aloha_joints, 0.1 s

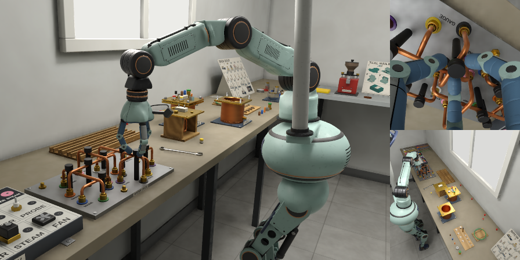R joints -62 58 50 -6 69 -25, 306 599 958, 0 0 -100, 1 100 0, 25, tips 0 -19 146, 18 12 146, -19 10 146. Torso joints 304. Base. Camera -279 1381 1306, 44 -86 -28, -88 -47 5
[-1.088, 1.017, 0.880, -0.097, 1.203, -0.440, 0.18, 0.000, -0.019, 0.146, 0.018, 0.012, 0.146, -0.019, 0.010, 0.146, 0.304, 0.000, 0.000, 0.000]

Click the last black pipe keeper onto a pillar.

[-1.089, 1.015, 0.869, -0.096, 1.216, -0.441, 0.19, 0.000, -0.022, 0.146, 0.019, 0.011, 0.146, -0.019, 0.011, 0.146, 0.304, 0.000, 0.000, 0.000]
